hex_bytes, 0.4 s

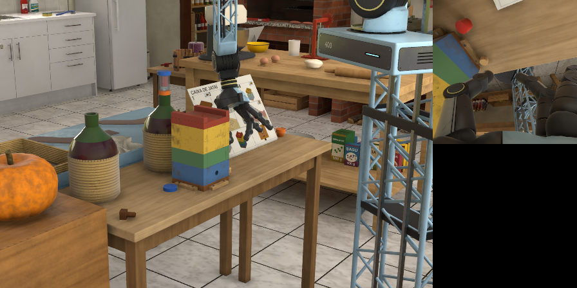R 83 625 2227, 18 95 -25, 84 -1 55, 46, tips 0 -36 176, 30 122 159, 0 33 178, -30 125 157. Base. Camera 752, 0 28 96, 100 -1 0

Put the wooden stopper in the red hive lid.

7AF6BC9739EC7E6DCEB22800800800800800800800800800800800800800800800
